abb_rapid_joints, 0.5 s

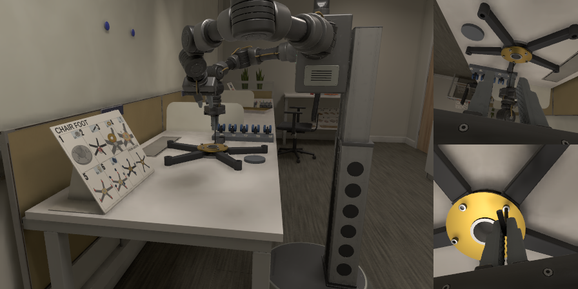R joints 85 25 -107 91 -71 -5 11, 532 -204 128, 1 -1 -100, -59 -81 0, 5. L joints 100 67 -107 116 -45 29 58, 449 267 306, 0 -71 -71, 100 0 0, 30. Torso joints 794. Base. Camera 142 1365 429, 23 -94 -24, -97 -24 0
T_ROB_R: MoveAbsJ [85.2,25.2,-106.9,90.7,-71.3,-5.0,11.2], vmax, fine, tool0;
T_ROB_R: g_MoveTo 5.2;
T_ROB_L: MoveAbsJ [100.1,67.3,-107.1,115.8,-44.7,28.5,57.6], vmax, fine, tool0;
T_ROB_L: g_MoveTo 29.6;
Set_torso [794.0];
Set_base [0.0,0.0,0.0];

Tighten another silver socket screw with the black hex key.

T_ROB_R: MoveAbsJ [84.1,25.7,-105.3,90.9,-72.7,-5.7,82.8], vmax, fine, tool0;
T_ROB_R: g_MoveTo 0.0;
T_ROB_L: MoveAbsJ [100.0,67.2,-107.2,115.7,-44.6,28.5,57.5], vmax, fine, tool0;
Set_torso [794.8];
